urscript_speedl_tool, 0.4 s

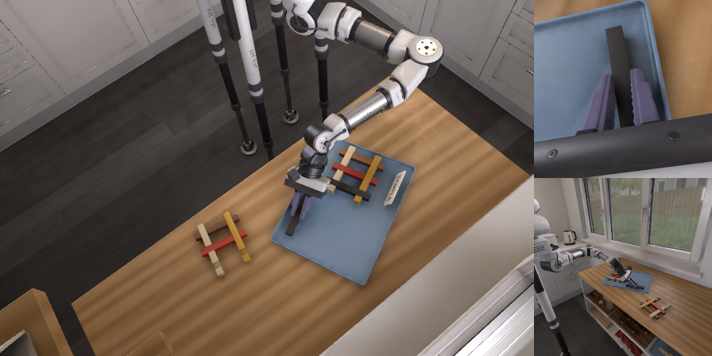R -51 1067 436, -32 71 -63, -89 0 45, 17. Base. Camera 1092, -11 88 46, 99 13 0

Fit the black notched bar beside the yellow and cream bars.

speedl(in_tool([0.092, 0.009, -0.072, -0.09, 0.00, 0.09]), a=5)
rq_move(231)
set_base([0.000, 0.000, 0.000])
